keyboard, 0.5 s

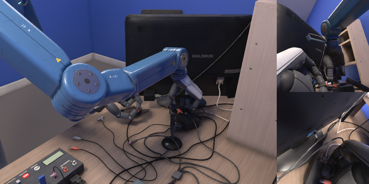R 175 609 942, -28 96 1, 92 26 28, 9, tips 24 44 154, 25 88 157, 9 61 105, -14 57 93, -30 56 83. L 6 587 902, 88 46 -13, -47 78 -41, 0, tips 25 -55 153, 26 -78 156, 9 -64 89, -15 -61 80, -31 -59 72. Camera 659, 0 48 88, 100 0 0

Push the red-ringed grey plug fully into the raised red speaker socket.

R> a1 r14 s1
